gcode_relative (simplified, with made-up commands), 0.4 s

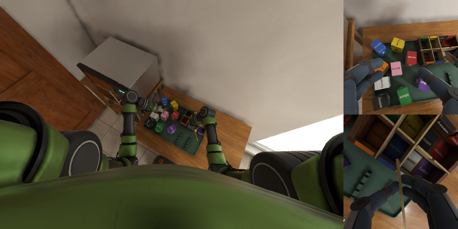R 397 -137 123, 2 -9 -100, 29 -95 9, 0, tips 0 -9 144, 12 7 146, -12 7 146. L 470 116 295, 47 -36 -81, -60 -80 0, 58, tips 0 38 146, 12 -37 146, -12 -37 146. Base. Head 5 66. Camera 92 5 1017, 40 4 -91, 9 -100 0

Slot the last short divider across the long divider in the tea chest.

T1 G91 G1 X46.3 Y-52.9 Z0.6 A-0.3 B0.2 C-25.1 S0.0
T2 G91 G1 X0.1 Y-0.3 Z0.0 A0.0 B0.0 C0.0 S58.0
